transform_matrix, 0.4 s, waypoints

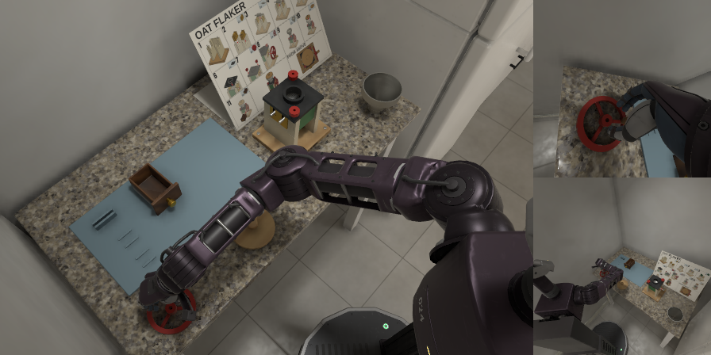R 572 -113 67, -14 -1 -99, 99 9 -14, 36, tips 12 15 104, 20 63 105, 5 64 105, -8 34 56, -18 33 50. Base. Camera 361 116 1001, -1 -50 -87, -100 1 0
matrix: -0.090 0.986 -0.141 0.572 0.996 0.089 -0.013 -0.113 0.000 -0.142 -0.990 0.067; gripper: 0.036; thumb: 0.012 0.015 0.104; index: 0.020 0.063 0.105; middle: 0.005 0.064 0.105; ring: -0.008 0.034 0.056; little: -0.018 0.033 0.050
base: 0.000 0.000 0.000

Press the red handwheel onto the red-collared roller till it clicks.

matrix: -0.090 0.986 -0.140 0.572 0.996 0.089 -0.014 -0.113 -0.001 -0.141 -0.990 0.022; gripper: 0.035; thumb: 0.013 0.015 0.105; middle: 0.005 0.063 0.105; ring: -0.009 0.034 0.056
